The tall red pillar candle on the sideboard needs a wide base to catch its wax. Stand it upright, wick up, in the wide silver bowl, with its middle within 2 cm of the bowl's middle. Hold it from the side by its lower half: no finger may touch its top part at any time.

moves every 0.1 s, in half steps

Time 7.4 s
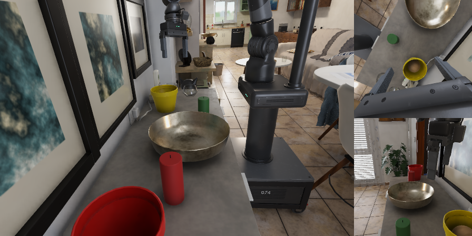C526 R496533465500598482429487431110e581433510

hold
R503502489496504499500
R507508470491510499500
R513512448485518499500
R517516429479524498500
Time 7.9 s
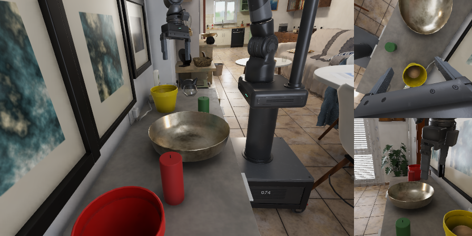C526 R498535457498597474423482439110e581434509

R521516420476526497500
R521516416476528497500
R523512413474528498500
R524510412474528498500
R524508412476530497500
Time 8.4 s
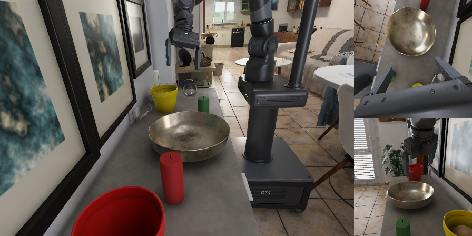C526 R504538435492589454410474466110e582434507

R524508410476530497500
R522506411476530497500
R523504413477530499500
R523502413479530498500
R520500412479530500500
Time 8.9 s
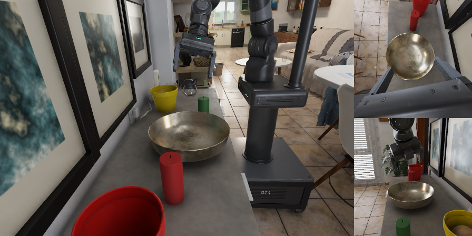C526 R510540411479578441404472498110e581435503

R518500412481532500500
R517502415483534499500
R514500418483534499500
R510500419483534499500
R507500422485534500500
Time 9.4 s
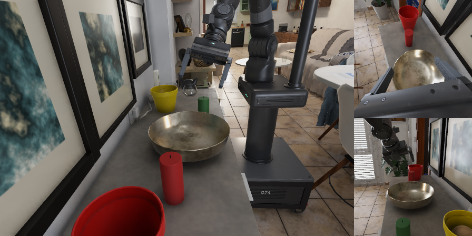C526 R514540389460569439408475532110e580438493

R505502425487534500500
R502502428487536500500
R497504432489536497500
R494506435491536497500
R493506439491536497500
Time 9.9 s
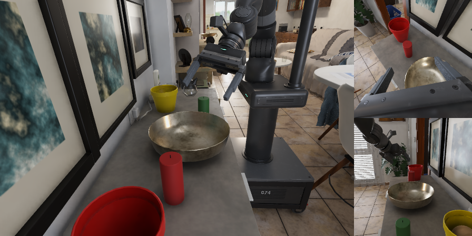C526 R514542371443564448423482562110e584444474

R490508442492538496500
R488510443492536496500
R485514446492536496500
R484514449492536496500
R482518449492536496500
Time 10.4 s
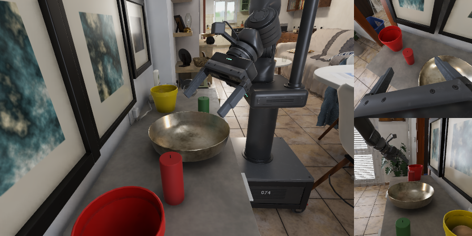C526 R510545356431564466448490585110e582455459

R478520452492536496500
R475526454492536496500
R471530455492536494500
R465542457492536494500
R458554459494534496500
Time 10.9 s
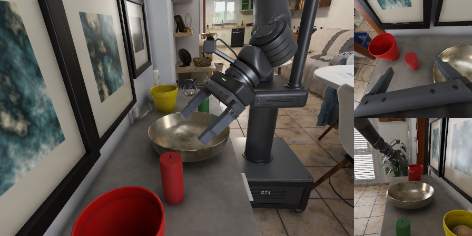C526 R503554344426566485479498598110e577474442

R459560469495526497500
R463554482496514499500
R476532491497506499500
R491514497
hold
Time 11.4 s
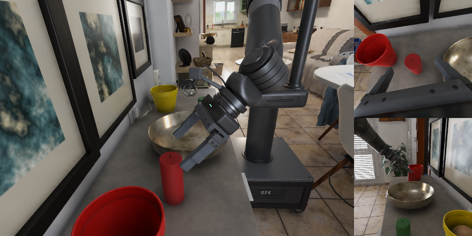C526 R496564341426567492489500599110e572491434

R500498500
R500498500500500500472
R498512501
R497534499
R493560498
R489578497
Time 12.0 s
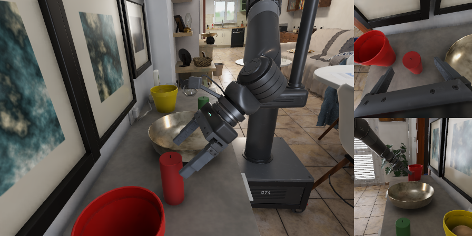C526 R496568340426567492489500599108e571495433

R483584499
R480578498
R478564497
R476552497500500500460
R479536498498500501460
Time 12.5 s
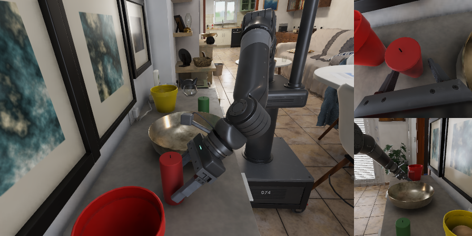C526 R490589340426567492489500599073e568510430

R485522499498500501460
R489508499501500502460
R496506499500500500460
R498504501500498500490
R498504501500498500490
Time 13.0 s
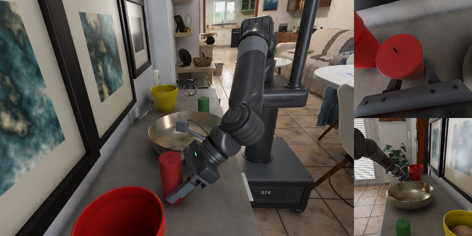C526 R488592339426567491489500599051e567513429

R498504501500500500490
hold
hold
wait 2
R500486500e506490500
R500468500e507478502
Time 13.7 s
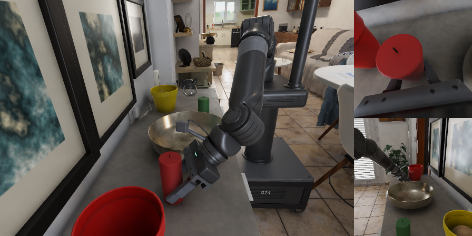C526 R488592339426567492489500599051e567513429

R500440500500498500500
R501422504
R507406521500494500500
R511406543500492500500
R518426570500490500500
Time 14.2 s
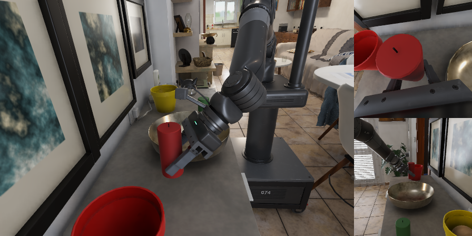C526 R489572344426567488484500599051e568493435

R527456592500488500500e529376558
R530480606500488500500
R531492610502488499500
R529500610502488499500
R530506608502488499500
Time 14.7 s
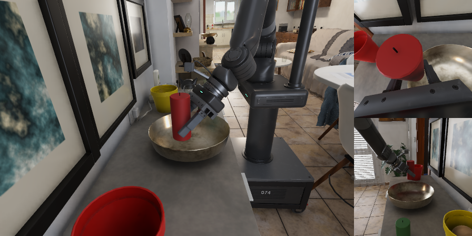C526 R495566368428566481474500597051e576465451

R530520606501490497500
R527538596500492500500
R521554571500494500500
R514564544502494499500
R505558523e488522481
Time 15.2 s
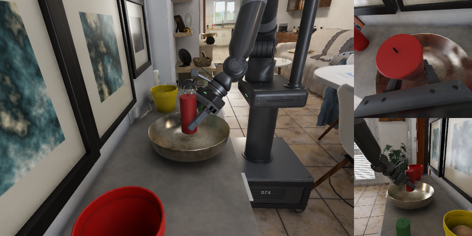C526 R502577392430567475466500594051e580458456

R501544510
R501522502
hold
hold
hold
hold
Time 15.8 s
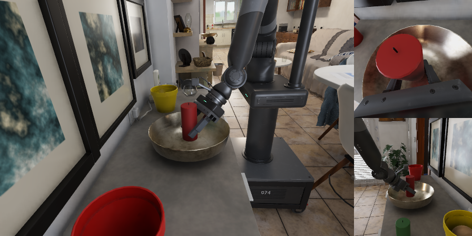C526 R502583393430567475465500594051e579461453

R499516503
R499532503
R499538503
R499530503
R501522502
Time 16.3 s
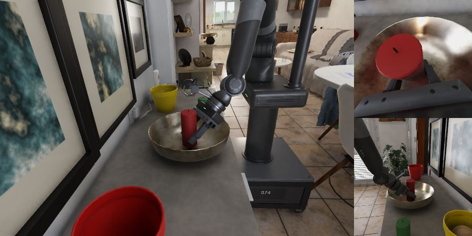C526 R502590394430567475465499594051e575466450

R500514500
R500506500
hold
hold
R500506500500500500520
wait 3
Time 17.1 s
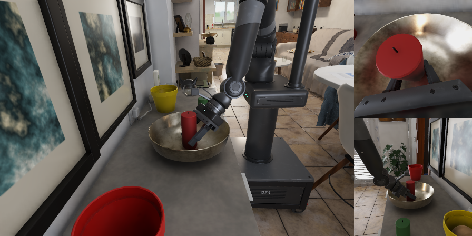C526 R502592394430567474465500594056e574467450

hold
R500500500
hold
hold
R508492504500500500539
R520480508
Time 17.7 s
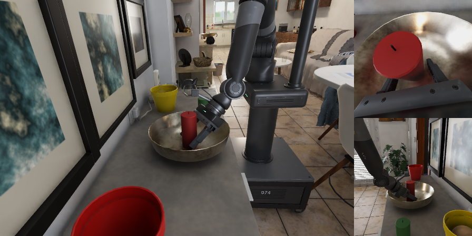C526 R502592394430567474465500594071e574467450

R535462512
R547444516e546450527
R554432518
R554428518
R550426520
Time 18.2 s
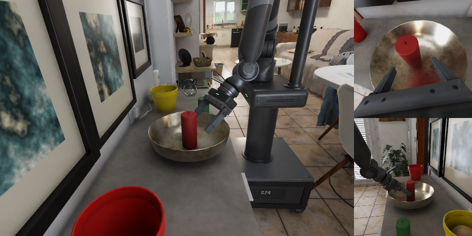C526 R514577398430567474465500594100e585454459

R550424518
R543430516
R533442512
R521460508
hold
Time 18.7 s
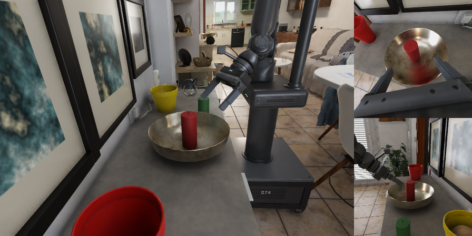C526 R524561402430567474465500594110e594443472

R502496499
hold
hold
hold
hold
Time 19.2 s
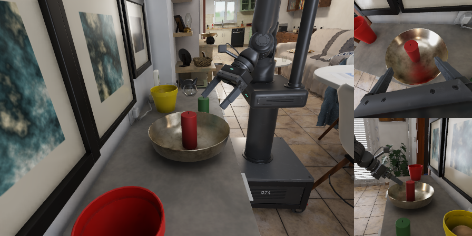C526 R524560402430567474465500594110e594443472

hold
hold
hold
hold
hold
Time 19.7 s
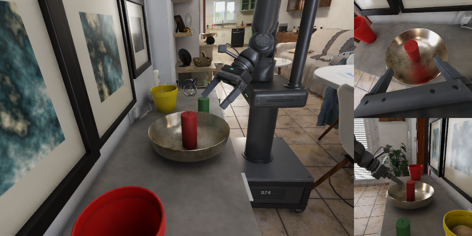C526 R524560402430567474465500594110e594443472

done
